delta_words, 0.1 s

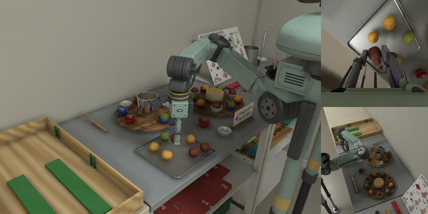R 67 526 822, 0 100 0, -6 0 100, 35. Base. Camera 1445, 1 45 89, 100 -2 0

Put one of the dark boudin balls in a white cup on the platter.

R left 29 up 33 away 51 ccw 2 close 2 B500500500
